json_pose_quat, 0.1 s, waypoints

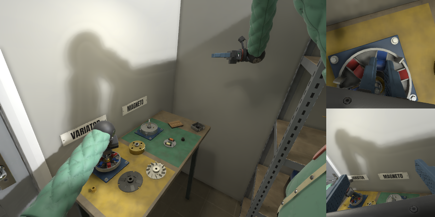R 663 -412 517, 80 59 -7, 58 -80 -14, 110. L 849 196 58, 39 -12 -91, -31 -95 0, 14. Base. Camera 231 433 624, 62 -64 -44, -70 -71 4
{"right": {"position": [0.663, -0.412, 0.517], "rotation": [0.256, -0.710, -0.179, -0.631], "gripper": 0.110}, "left": {"position": [0.849, 0.196, 0.058], "rotation": [0.031, 0.966, -0.155, 0.205], "gripper": 0.014}, "base": [0.000, 0.000, 0.000]}

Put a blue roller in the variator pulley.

{"right": {"position": [0.663, -0.411, 0.518], "rotation": [0.256, -0.710, -0.179, -0.632]}, "left": {"position": [0.848, 0.196, 0.057], "rotation": [0.029, 0.966, -0.156, 0.206], "gripper": 0.022}, "base": [-0.001, 0.000, 0.000]}
